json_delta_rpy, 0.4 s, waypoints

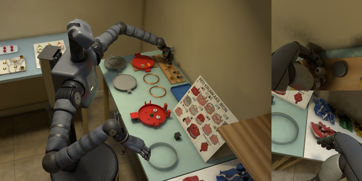R 450 -400 213, 0 0 -100, 99 17 0, 96, tips 15 -12 123, 21 106 124, 4 106 125, -13 107 122, -28 104 102. L 510 686 24, 0 0 -100, -49 -87 0, 23, tips 15 -28 124, 24 -66 125, 6 -65 125, -10 -40 66, -21 -39 59. Base. Camera 559 -1181 1295, -11 74 -66, 98 18 4

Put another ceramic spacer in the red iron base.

{"right": {"position": {"x": 0.5, "y": 0.4, "z": 1.0}, "rotation": {"roll": 0.2, "pitch": -0.2, "yaw": 0.5}, "thumb": {"thumb_x": -0.1, "thumb_y": 0.1, "thumb_z": 0.0}, "index": {"index_x": 0.0, "index_y": -0.1, "index_z": 0.0}, "ring": {"ring_x": 0.0, "ring_y": -0.1, "ring_z": 0.0}, "little": {"little_x": 0.0, "little_y": -0.1, "little_z": 0.0}}, "left": {"position": {"x": -0.2, "y": -0.3, "z": 0.0}, "grip": 0.18, "thumb": {"thumb_x": -0.1, "thumb_y": -1.9, "thumb_z": 0.0}, "index": {"index_x": -0.4, "index_y": 4.8, "index_z": 0.1}, "middle": {"middle_x": 0.0, "middle_y": 2.2, "middle_z": 0.0}, "ring": {"ring_x": 0.0, "ring_y": 0.1, "ring_z": 0.0}, "little": {"little_x": 0.2, "little_y": 0.0, "little_z": -0.3}}}
